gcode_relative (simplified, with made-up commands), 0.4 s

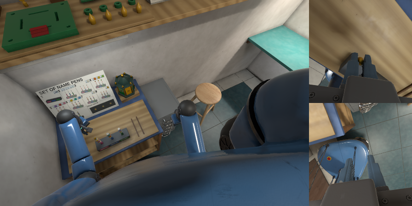R 312 -250 198, 10 0 -100, 0 -100 0, 28. L 479 281 131, 1 1 -100, 59 -80 0, 12. Base. Camera 92 -23 927, 47 -18 -87, -35 -94 0

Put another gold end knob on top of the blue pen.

T2 G91 G1 X-41.9 Y-72.2 Z42.4 A-0.1 B0.0 C31.1 S8.5
